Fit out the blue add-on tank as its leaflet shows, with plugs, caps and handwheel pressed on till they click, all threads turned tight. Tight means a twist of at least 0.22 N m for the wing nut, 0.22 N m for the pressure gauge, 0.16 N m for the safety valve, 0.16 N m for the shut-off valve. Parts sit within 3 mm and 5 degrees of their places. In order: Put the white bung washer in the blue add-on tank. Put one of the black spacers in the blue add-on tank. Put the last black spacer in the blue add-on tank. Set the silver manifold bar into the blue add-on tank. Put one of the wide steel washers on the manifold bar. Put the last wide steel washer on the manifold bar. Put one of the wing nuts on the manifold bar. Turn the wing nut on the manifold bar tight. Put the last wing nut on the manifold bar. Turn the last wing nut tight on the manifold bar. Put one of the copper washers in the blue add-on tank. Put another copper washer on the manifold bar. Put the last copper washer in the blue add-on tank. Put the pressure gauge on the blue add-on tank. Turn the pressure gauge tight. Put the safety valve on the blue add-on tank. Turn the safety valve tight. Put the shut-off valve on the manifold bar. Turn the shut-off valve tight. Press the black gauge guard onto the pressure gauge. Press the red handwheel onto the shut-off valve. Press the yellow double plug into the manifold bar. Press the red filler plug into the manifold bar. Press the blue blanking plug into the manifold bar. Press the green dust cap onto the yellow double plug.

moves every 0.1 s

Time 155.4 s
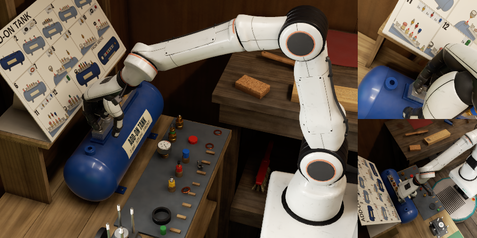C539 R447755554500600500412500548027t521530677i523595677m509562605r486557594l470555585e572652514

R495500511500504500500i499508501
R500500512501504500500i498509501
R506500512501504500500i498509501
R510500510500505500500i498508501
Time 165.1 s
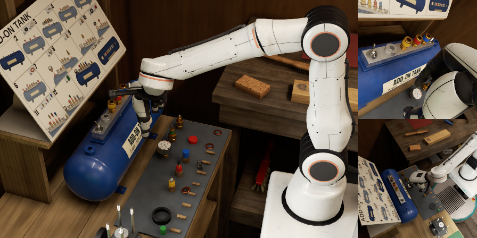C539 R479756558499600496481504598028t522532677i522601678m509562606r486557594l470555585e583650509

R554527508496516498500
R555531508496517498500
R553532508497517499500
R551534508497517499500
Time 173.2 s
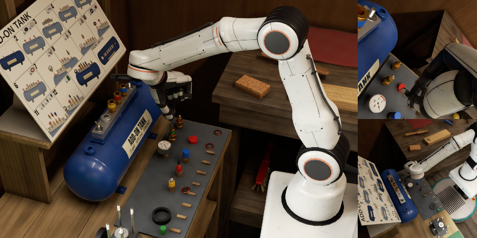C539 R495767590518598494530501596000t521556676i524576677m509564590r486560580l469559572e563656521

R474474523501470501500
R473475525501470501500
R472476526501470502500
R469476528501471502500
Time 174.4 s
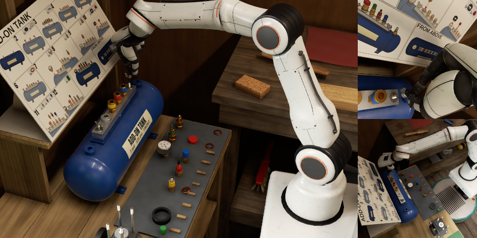C539 R464747620515598510441501581000t521556676i524576677m509564590r486560580l469559572e561660531

hold
hold
R501502495503500504500
R502505493505500507500
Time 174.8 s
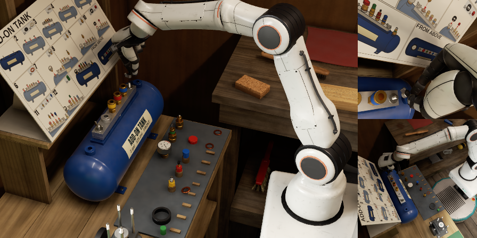C539 R464748620512599512441498581000t521556676i524576677m509564590r486560580l469559572e563659530

R502504493506500507500
R502504494505500505500
R501504496
R501506498
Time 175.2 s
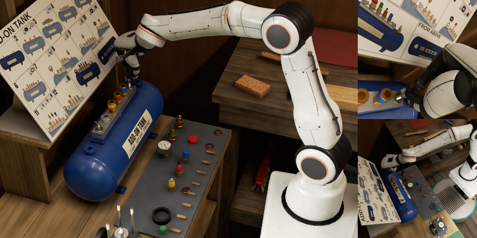C539 R464750618505598518442488580000t521556676i524576677m509564590r486560580l469559572e566657527

R501506499
R501506499
hold
hold
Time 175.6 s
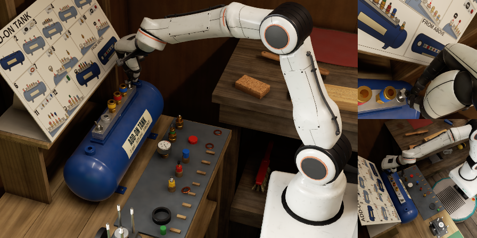C539 R464753618505598518442488580000t521556676i524576678m509564590r486560580l469559572e565657527

hold
R501502498
R501505498
R501506499
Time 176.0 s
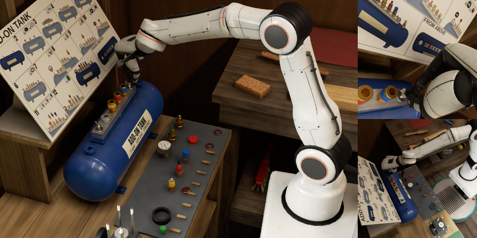C539 R464754618505598518442488580000t521556676i524576678m509564590r486560580l469559572e565657527

R501505499
R501503499t502510497r500501499
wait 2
Rt501505499i500495499
Rt499500500i500500501r500499500
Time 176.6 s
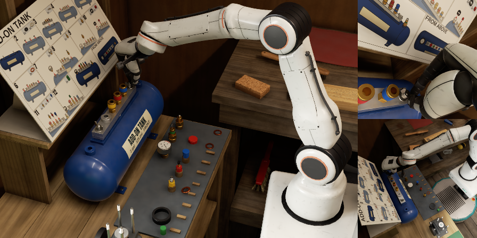C539 R464755618505598518442488580000t521556676i523576678m509564589r486561579l469559572e565657528

Rt500499500i500501500
Rt500498500i500502499
Rt501498500i500502499
Rt501497500i500503500
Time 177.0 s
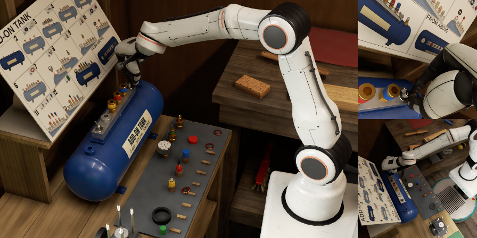C539 R464756618505598518442488581000t521553676i523578677m509564589r486560579l469559572e565657528

Rt500491500i498510500m500499506r500499505l501498504
Rt500486500i498516500r500498505l500498504
Rt500482501i498519501m500499511r500496506l501497508
Rt500486501i499515501r500499508l500499505
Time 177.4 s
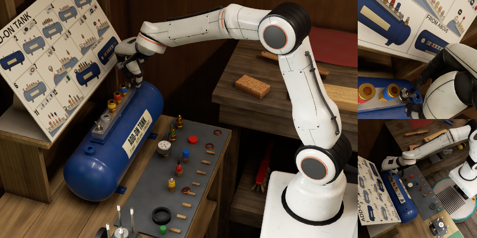C539 R464756618505598518442488580021t521537677i522596678m509562599r486557586l469556579e565657528

Rt500491500m499500507r500500507l500500504
Rl501500502
Ri500501500m500500503r500500503l501500502
Rl501500502
Rm500500502l500500502
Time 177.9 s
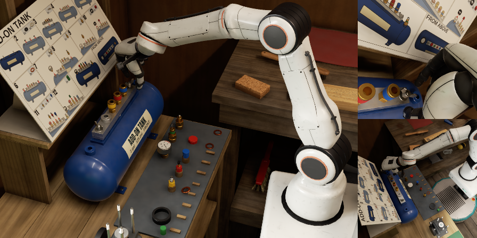C539 R464756618505598518442488580030t521531676i521602678m509562605r486557593l470556583e565657528

Rl500499502
R503499496496500501500
R507498493490499503500
R509496492488498504500
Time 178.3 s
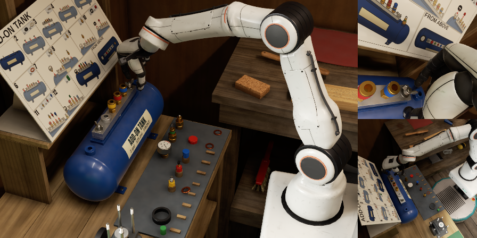C539 R466755616503600509441494581030t521531676i522602678m509562605r486557593l469555584e566657528

R508496492489498503500
R509497492492498502500
R512498492
R513499491499499500500
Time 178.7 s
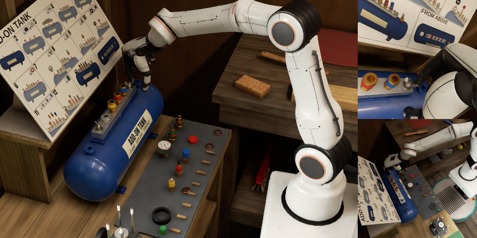C539 R470755612500600500439500579031t521531676i521604679m509562606r486557593l469555584e570655527

R511499488500499500500
R507499485500499500500i500497499
R502499484499498500500i500496499
R496500485i500495499
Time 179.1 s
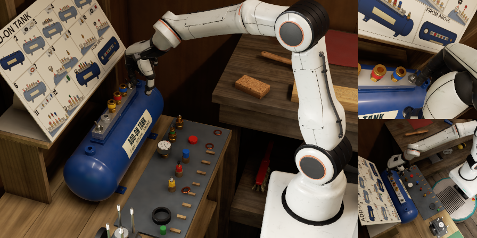C539 R472755607500600500438500578031t521531676i521604678m509562606r486557593l469555584e573654524

R492500488500499499500i500495499
R488500491500498500500i501495499
R486500496
R486500502500498500500
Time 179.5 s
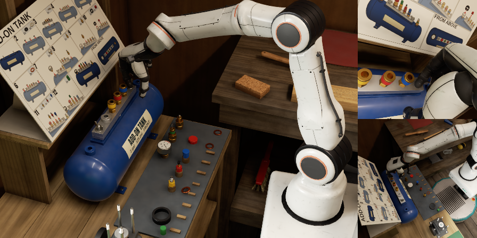C539 R467755605500600500436500577028t521531676i522597677m509562605r486557593l469555584e571654524

R488500507i500502501
R492500510500498500500
R497500513i500505501
R502499514500499501500i499506501
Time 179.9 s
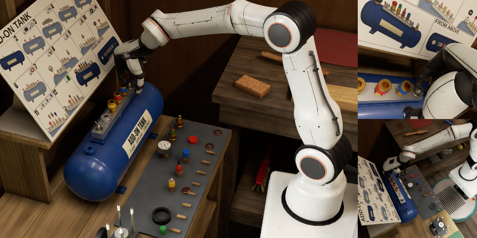C539 R463755609500600500434500575027t521531676i523597677m509562605r486557593l469555584e567656528

R508499514500499500500i499507501
R512499511500499500500i498507501
R516500507500499500500i498505501
R517499501
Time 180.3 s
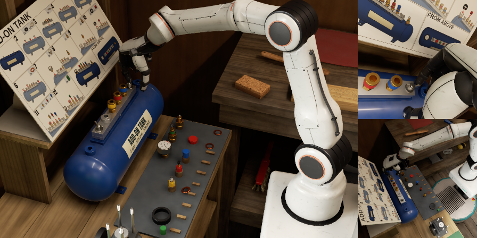C539 R468755613500600500433501574032t521531676i521606679m509562606r486557593l469555584e569656529

R516499495501499500500
R513500490i499497500
R509499487500499500500i499495499
R504499485i500494499
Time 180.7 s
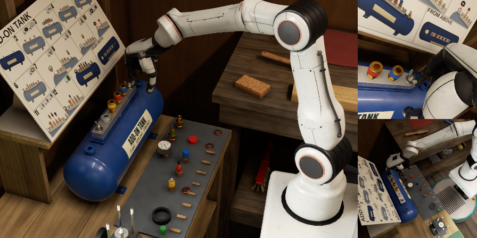C539 R472755610500600500432500573033t521531676i520607679m509562606r486557593l469555584e573654526

R499499485500499500500i501493499
R494500487500498500500i501493499
R490499489i501493499
R486499493499498500500i502494499
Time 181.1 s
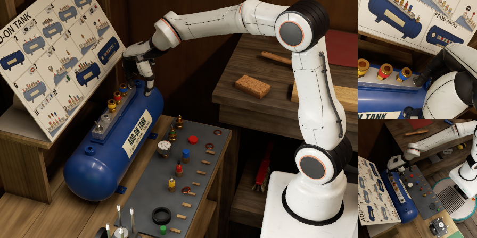C539 R470755605500600500431500572030t521531676i520601678m509562605r486557593l469555584e573654524

R485500498i502494499
R487501504500498500500i501499500
R490500509500498500500i500502501
R494500512i499505501
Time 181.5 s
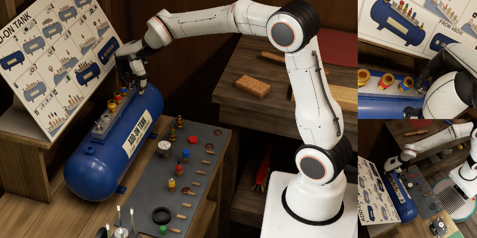C539 R464755608500600500429501570026t521531676i523594677m509562605r486557593l469555584e569656527

R499500514500499500500i499507502
R505499514500498500500i499509502
R511499514i498510502
R515500509i498508501
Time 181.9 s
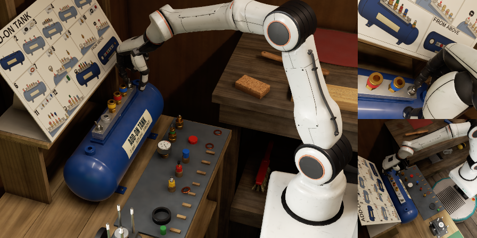C539 R466755613501600499427501568031t521531676i522604679m509562606r486557593l469555584e568657530

R516500503501499501500
R516499498i498500499
R515499493500499500500i499497499
R511499489i499495499
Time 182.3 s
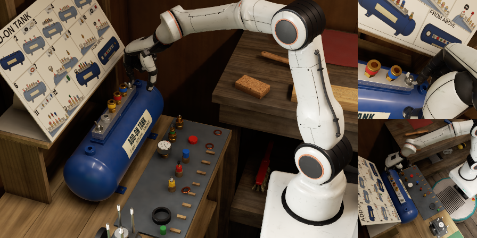C539 R472755612500600500426500567033t521531676i520608679m509562606r486557593l469555584e572655528

R506499486500499499500i500494499
R501500485i500493499
R496499485500499500500i501492499
R495499488i501492499
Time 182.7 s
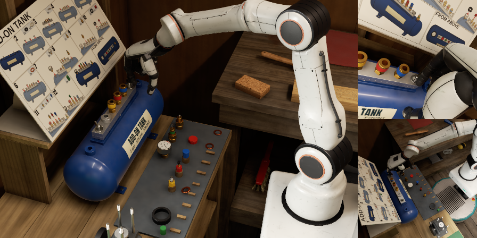C539 R472755607500600500425500566031t521531676i520605678m509562605r486557593l469555584e574654525

Ri502493499
Ri502494500
R500500498500499500500
Ri500499500
Ri500501500
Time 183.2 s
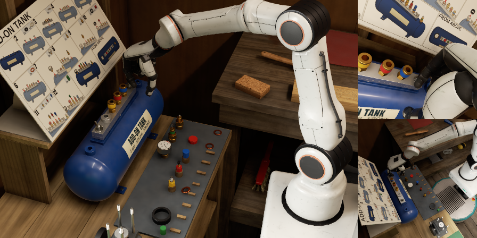C539 R471755606500600500425500566028t521531676i522598677m509562605r486557593l469555584e574654525

R497499498499499500500i500502500
R492499497i500503501
R488500498500498500500i500504501
R487500502
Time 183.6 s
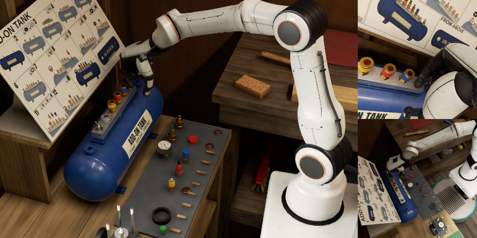C539 R468755606500600500424500565028t521531676i522598678m509562605r486557593l469555584e572654526

R488500507i499505501
R492500511500499500500
R497500513500498500500i499506501
R503499514i499506500
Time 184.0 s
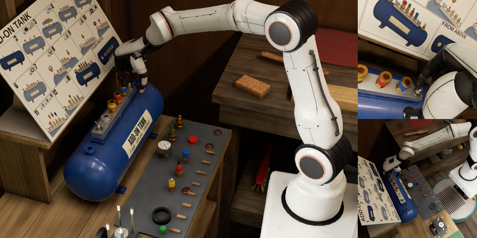C539 R464755610501600499422501563029t521531676i522600678m509562605r486557593l469555584e568657530

R508499514501499501500
R512499511501499501500
R516500506500499500500
R517499500500499500500i498499500
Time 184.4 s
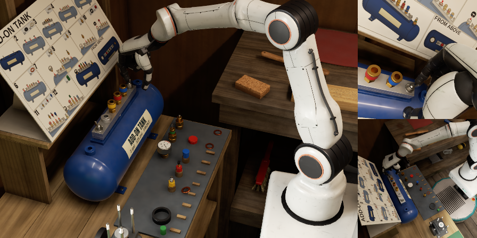C539 R468755615500600499421501561032t521531676i522607678m509562606r486557593l469555584e570657531

R515499495
R513499491501499500500i499496500
R509500487i500494499
R504499485500499499500i501492499
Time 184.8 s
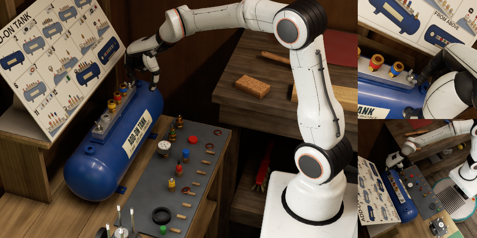C539 R473755612500600501420499560033t521531676i520608679m509562606r486557593l469555584e574654528

R498499485499498499500i501491499
R494499487i501492499
R490500489500498500500i501493499
R487500493i502494500
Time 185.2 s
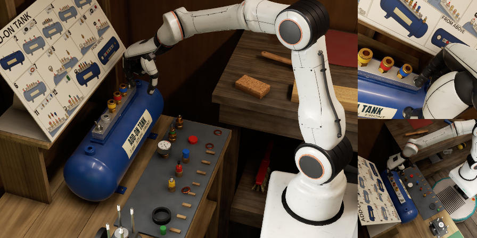C539 R471755607500600500419500558029t521531676i521599677m509562605r486557593l469555584e574654526

R485501499
R487500505500498500500i501501501
R490501508i500505501
R495500512500498501500i499507501
